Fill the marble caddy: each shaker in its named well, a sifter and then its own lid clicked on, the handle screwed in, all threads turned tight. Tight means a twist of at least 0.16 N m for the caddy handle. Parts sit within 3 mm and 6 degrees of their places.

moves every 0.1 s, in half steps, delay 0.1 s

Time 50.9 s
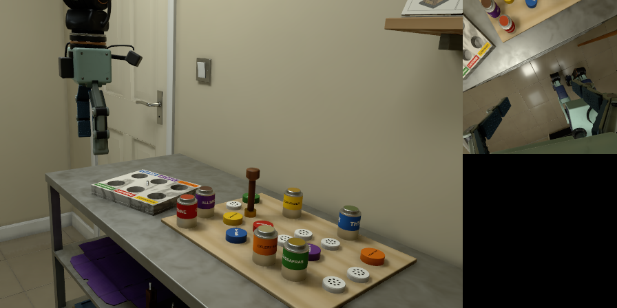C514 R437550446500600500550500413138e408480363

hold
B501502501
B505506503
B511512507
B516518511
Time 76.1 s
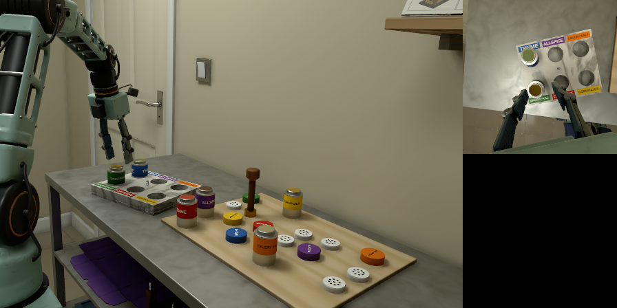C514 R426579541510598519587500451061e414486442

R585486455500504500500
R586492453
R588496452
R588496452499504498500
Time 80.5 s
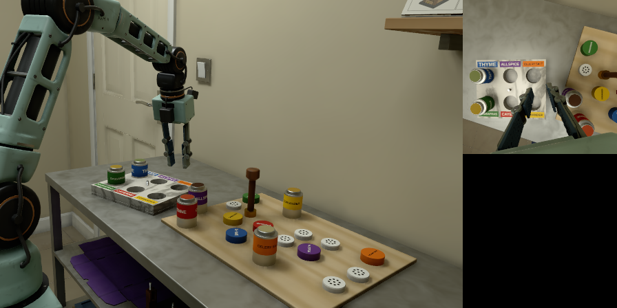C514 R468580532507598519595499469034e427487441

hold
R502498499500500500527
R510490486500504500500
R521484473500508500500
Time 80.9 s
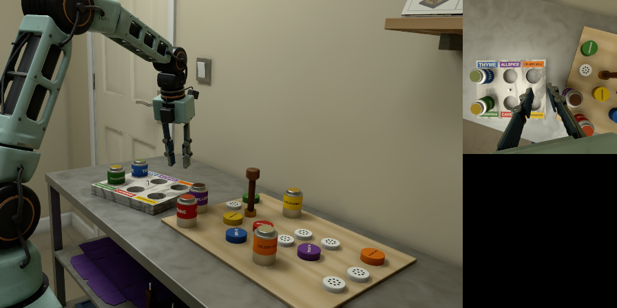C514 R468579531507598520595500468041e427487440

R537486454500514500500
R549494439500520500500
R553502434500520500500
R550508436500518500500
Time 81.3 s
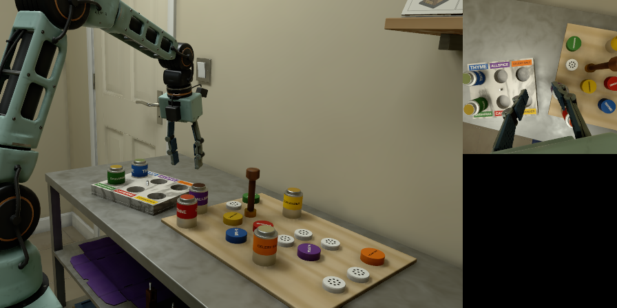C514 R477577520509598519590500457061e426485434

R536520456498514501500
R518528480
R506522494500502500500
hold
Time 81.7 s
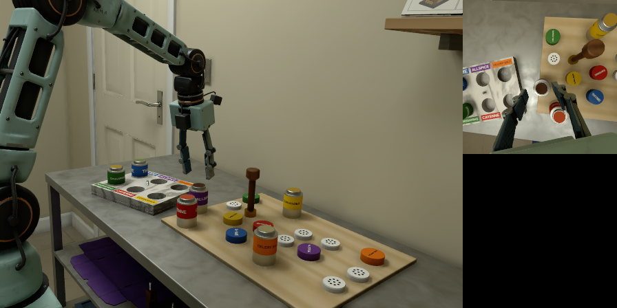C514 R484581512510598518587500450061e427484432

hold
R500500500
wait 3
R501500497
hold
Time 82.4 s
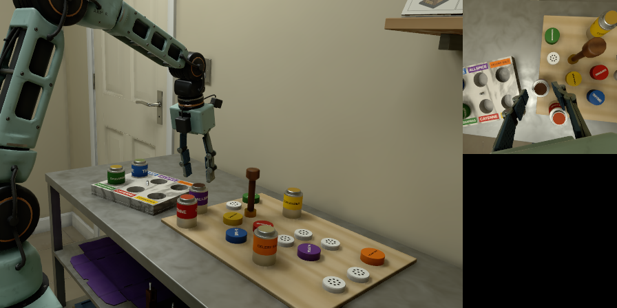C514 R484582512510598518587500450061e427484432

R500500500
hold
hold
R500532500
R501560502
